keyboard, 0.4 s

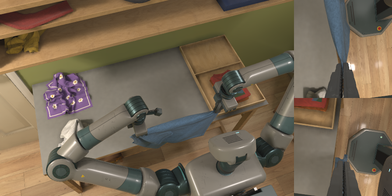R 325 1096 550, -1 100 3, 31 3 -95, 3. L -47 1088 432, -1 100 2, 31 3 -95, 4. Base. Camera 2191, -1 87 49, 100 1 0

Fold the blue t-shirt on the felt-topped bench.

R> d1 f63 w8 k1 x2 L> d3 f37 w9 k1 x2
